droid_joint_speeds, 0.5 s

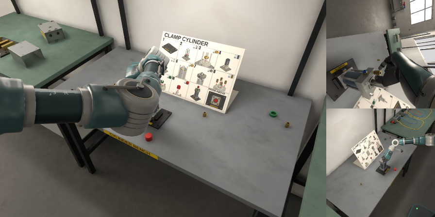R joints 58 30 -70 59 108 -51 -111, 660 -65 195, 49 16 -86, -32 95 0, 9, tips 15 30 125, 16 64 125, 6 43 74, -10 40 66, -22 40 59. Torso joints 900. Base. Camera 56 -583 771, 61 42 -67, 52 -85 -6

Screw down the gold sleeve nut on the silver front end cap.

[-0.01, 0.05, -0.03, 0.10, -0.08, 0.14, 0.20, 1.00, -0.001, 0.015, 0.000, 0.001, -0.012, 0.000, 0.000, 0.000, 0.000, 0.000, 0.000, 0.000, 0.000, 0.000, 0.000, 0.000, 0.000, 0.000, 0.000]
